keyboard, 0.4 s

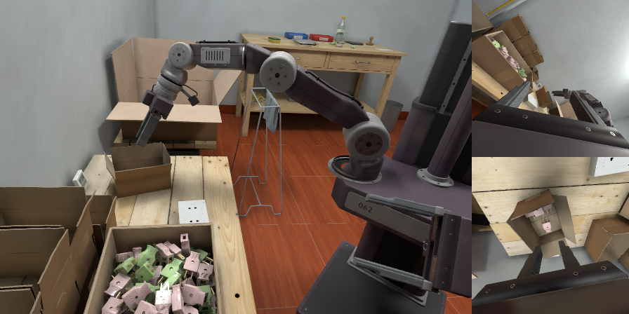R -241 391 769, -44 88 -17, 29 -4 -96, 39. L 241 319 357, -95 -2 30, 20 -77 60, 92. Camera 552, 4 49 87, 100 -8 0

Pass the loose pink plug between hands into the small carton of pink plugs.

R> d15 r37 w6 z31
